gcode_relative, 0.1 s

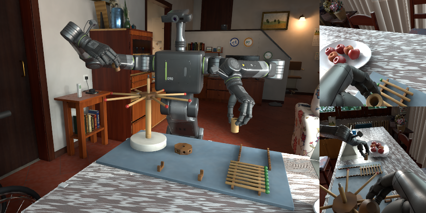R 489 -200 408, -51 39 -76, 53 84 8, 30, tips 16 25 125, 24 70 125, 6 69 125, -10 43 56, -22 42 51. L 567 327 220, 22 -16 -96, -67 -74 -3, 21, tips 15 -28 124, 24 -64 125, 6 -64 125, -10 -42 56, -22 -41 51. Base. Camera 1423 279 476, -93 -27 -24, -28 96 1

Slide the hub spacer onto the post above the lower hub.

T1 G91 G1 X0.4 Y-0.3 Z-0.2 A0.0 B0.0 C0.0 S15.0
T2 G91 G1 X-5.8 Y-23.5 Z14.7 A-0.5 B1.5 C-5.1 S5.7
